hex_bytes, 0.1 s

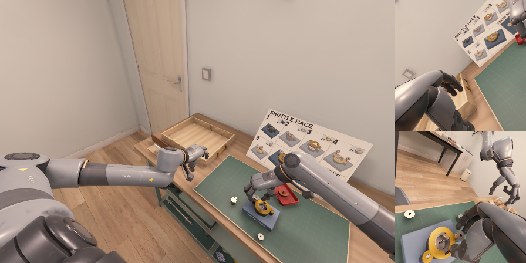R 243 565 341, 0 100 0, -99 0 14, 31, tips 17 23 123, 26 70 125, 6 70 124, -13 40 66. L 8 515 484, 13 94 32, -64 33 -70, 69, tips 16 -4 124, 27 -89 125, 6 -89 125, -13 -40 67. Camera 1440, 0 57 82, 100 0 0

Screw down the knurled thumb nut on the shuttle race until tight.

7FC7FC7FF8017FE662AE7800800800800800800800800800800800800800800800800800800477800800800800800800800800800800800800
